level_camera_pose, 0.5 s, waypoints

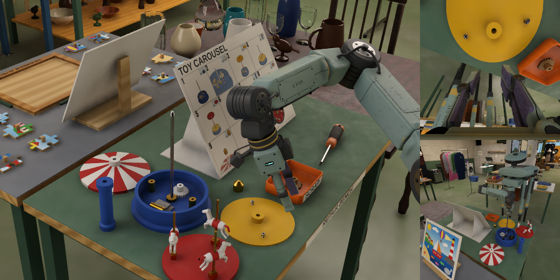R 201 752 999, 41 91 -4, 9 0 100, 44. Base. Camera 835, 2 52 85, 100 -4 0
R550688500541591496509500600044 B500500500

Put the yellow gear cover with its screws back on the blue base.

R546688500539589524448500585044
